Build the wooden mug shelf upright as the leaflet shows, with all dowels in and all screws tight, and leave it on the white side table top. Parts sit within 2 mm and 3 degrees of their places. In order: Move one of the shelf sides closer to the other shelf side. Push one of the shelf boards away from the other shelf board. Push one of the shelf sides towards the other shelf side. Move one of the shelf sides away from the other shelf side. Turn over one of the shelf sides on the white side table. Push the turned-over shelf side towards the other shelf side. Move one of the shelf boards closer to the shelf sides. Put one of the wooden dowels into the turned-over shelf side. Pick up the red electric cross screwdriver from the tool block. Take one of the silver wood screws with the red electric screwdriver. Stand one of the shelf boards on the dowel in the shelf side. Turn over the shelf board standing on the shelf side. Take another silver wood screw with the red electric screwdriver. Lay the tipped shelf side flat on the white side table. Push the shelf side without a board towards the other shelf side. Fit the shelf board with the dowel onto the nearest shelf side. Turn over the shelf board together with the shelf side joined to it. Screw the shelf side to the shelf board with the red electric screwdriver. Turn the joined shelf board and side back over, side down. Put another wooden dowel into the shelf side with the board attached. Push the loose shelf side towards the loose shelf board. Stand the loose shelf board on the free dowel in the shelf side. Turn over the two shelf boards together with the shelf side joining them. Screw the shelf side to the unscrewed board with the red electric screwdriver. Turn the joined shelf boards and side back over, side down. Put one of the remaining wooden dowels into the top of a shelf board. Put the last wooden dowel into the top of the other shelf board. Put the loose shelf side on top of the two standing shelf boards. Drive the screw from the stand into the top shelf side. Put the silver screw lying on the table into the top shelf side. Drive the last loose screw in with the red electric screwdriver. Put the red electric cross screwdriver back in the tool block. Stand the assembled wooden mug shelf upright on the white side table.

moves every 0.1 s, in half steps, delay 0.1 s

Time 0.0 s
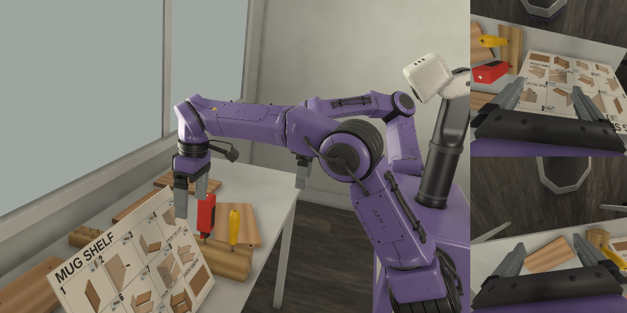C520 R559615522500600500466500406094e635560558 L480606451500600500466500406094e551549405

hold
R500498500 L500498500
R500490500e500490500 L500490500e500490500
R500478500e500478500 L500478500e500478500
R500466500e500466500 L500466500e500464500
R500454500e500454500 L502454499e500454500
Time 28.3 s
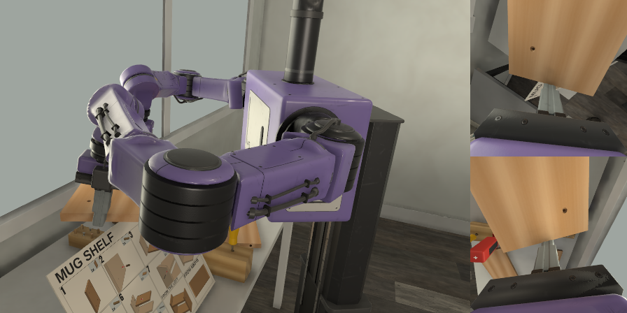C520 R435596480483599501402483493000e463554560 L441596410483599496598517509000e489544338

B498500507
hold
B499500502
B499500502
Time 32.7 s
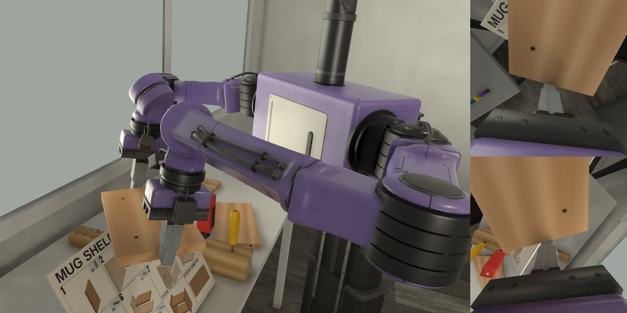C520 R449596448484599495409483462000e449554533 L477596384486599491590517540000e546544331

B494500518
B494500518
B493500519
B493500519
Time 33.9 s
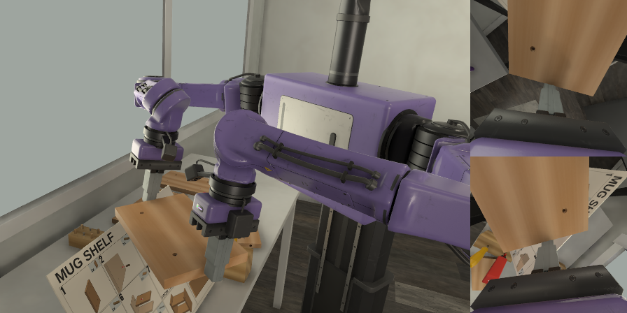C520 R459596434485599493416483448000e446554518 L497596375487599489583517554000e573544335

B494500516
B495500515
B495500515
B495500513
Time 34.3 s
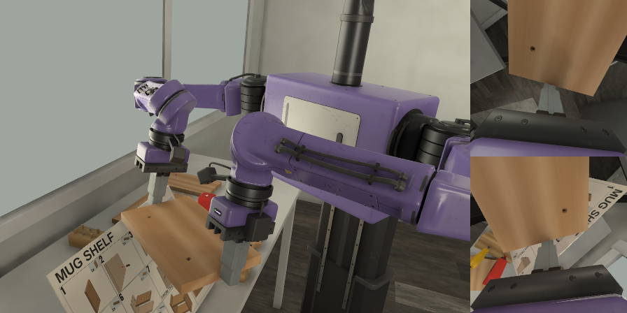C520 R463596430485599492419483444000e445554514 L503596374488599488580517558000e581544337

B496500513
B496500512
B496500511
B496500510
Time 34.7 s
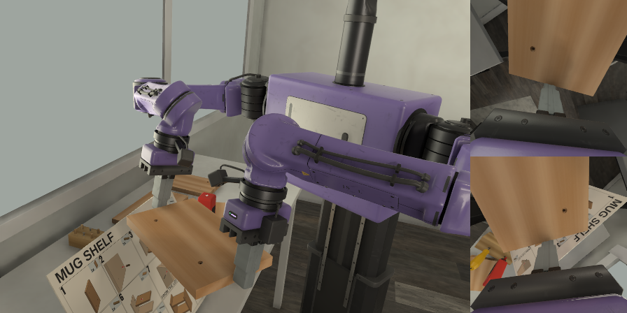C520 R466596427486599491421483441000e445554510 L508596372488599488578517561000e588544338

B497500509
B497500508
B498500507
B498500506
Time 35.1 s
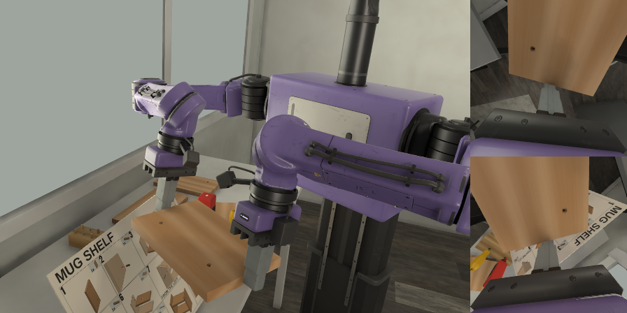C520 R468596426486599491423483439000e445554508 L512596372489599487576517563000e592544340

B499500504
B499500503
B499500503
hold
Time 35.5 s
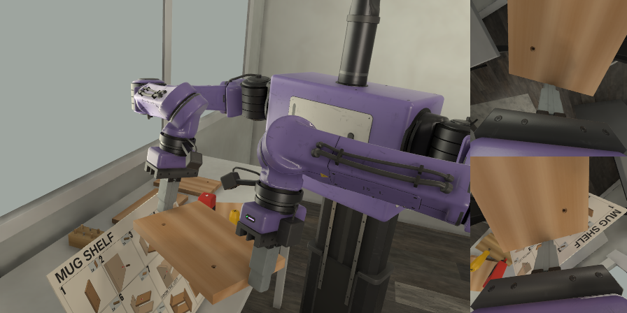C520 R469596425486599491424483438000e445554506 L513596371489599487575517564000e594544341

hold
B499500502
B498500504
B497500508
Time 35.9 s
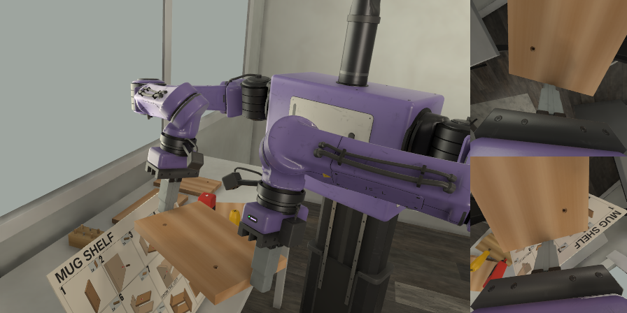C520 R469596424486599491424483437000e445554506 L514596371489599487575517564000e595544341

B497500510
B496500513
B495500514
B495500516
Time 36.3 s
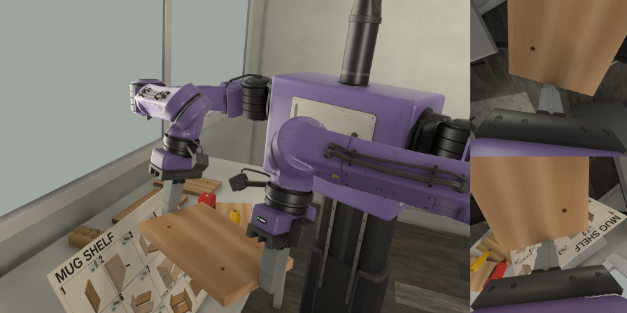C520 R471596422486599490426483435000e445554503 L518596370489599487573517566000e600544342

B495500517
B494500518
B494500517
B494500517
